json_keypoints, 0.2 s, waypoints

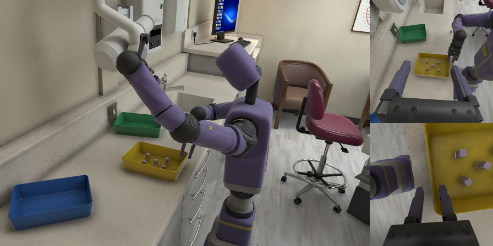R 258 -5 78, 10 40 -91, 99 0 11, 26. L 354 205 444, 12 -87 -47, -99 -6 -15, 68. Camera -19 1034 713, 25 -88 -41, -95 -31 8
{"right": {"points": [246.4, -53.0, 187.0, 235.7, -4.6, 75.4, 281.0, -4.6, 80.3]}, "left": {"points": [339.2, 310.4, 500.3, 310.7, 202.7, 437.6, 397.5, 208.1, 450.6]}}

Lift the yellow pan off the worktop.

{"right": {"points": [248.4, -49.7, 166.8, 237.8, -1.1, 55.2, 283.1, -1.1, 60.3]}, "left": {"points": [339.1, 310.2, 500.4, 310.7, 202.6, 437.5, 397.5, 208.0, 450.7]}}
